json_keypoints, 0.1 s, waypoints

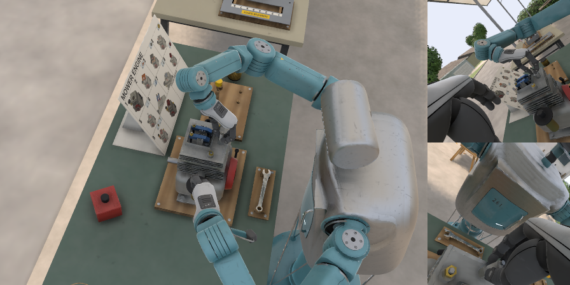R 460 -81 1033, 0 0 -100, -94 33 0, 6, tips 15 36 124, 22 57 126, 4 57 125. L 479 211 1127, 13 -32 -94, -35 87 -34, 82, tips 15 2 125, 21 -96 126, 4 -96 125. Base. Camera 459 779 2169, 1 -59 -81, -99 -14 9
{"right": {"points": [459.7, -80.8, 1153.0, 472.0, -85.4, 1033.0, 447.3, -76.7, 1032.9], "thumb": [15.0, 35.9, 124.4], "index": [21.7, 57.2, 125.8], "middle": [3.6, 57.1, 125.0]}, "left": {"points": [463.7, 249.6, 1240.2, 461.2, 256.1, 1109.9, 497.0, 166.8, 1145.0], "thumb": [15.0, 1.8, 124.6], "index": [20.7, -95.6, 125.7], "middle": [4.1, -95.7, 125.5]}, "base": [0.0, 0.0, 0.000]}

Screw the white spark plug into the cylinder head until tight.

{"right": {"points": [459.2, -80.3, 1152.7, 467.9, -87.0, 1032.8, 451.4, -73.9, 1032.7], "thumb": [15.0, 37.8, 124.2], "index": [20.7, 57.4, 124.8], "middle": [4.1, 52.5, 125.0]}, "left": {"points": [464.1, 248.4, 1240.0, 461.2, 254.9, 1109.7, 496.8, 165.5, 1144.7], "thumb": [15.0, 2.2, 124.8], "index": [20.7, -95.8, 125.7], "middle": [4.1, -96.2, 125.5]}, "base": [0.2, -0.3, 0.000]}
